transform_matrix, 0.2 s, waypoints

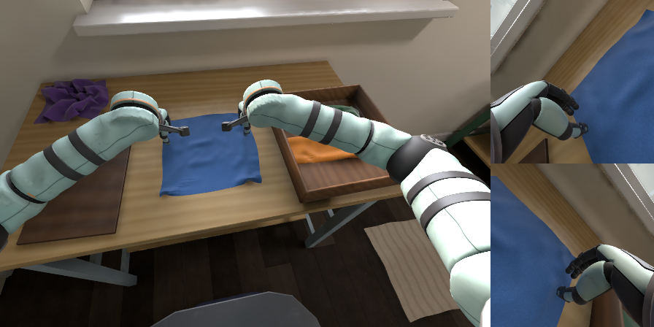R 611 -112 27, 3 1 -100, 100 0 3, 25, tips 13 20 104, 18 58 105, 4 58 105. L 610 100 27, 4 0 -100, -100 -1 -4, 25, tips 13 -21 105, 18 -58 105, 4 -58 106. Base. Camera 201 -16 490, 53 -14 -84, -18 -98 5
right matrix: -0.002 0.999 0.035 0.611 1.000 0.002 0.006 -0.112 0.006 0.035 -0.999 0.027; gripper: 0.025; thumb: 0.013 0.020 0.104; index: 0.018 0.058 0.105; middle: 0.004 0.058 0.105
left matrix: 0.006 -0.999 0.035 0.610 -1.000 -0.006 -0.001 0.100 0.001 -0.035 -0.999 0.027; gripper: 0.025; thumb: 0.013 -0.021 0.105; index: 0.018 -0.058 0.105; middle: 0.004 -0.058 0.106
base: 0.000 0.000 0.000

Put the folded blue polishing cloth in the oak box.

right matrix: -0.002 0.999 0.035 0.610 1.000 0.002 0.006 -0.112 0.006 0.035 -0.999 0.022
left matrix: 0.006 -0.999 0.035 0.609 -1.000 -0.006 -0.001 0.096 0.001 -0.035 -0.999 0.023; gripper: 0.024
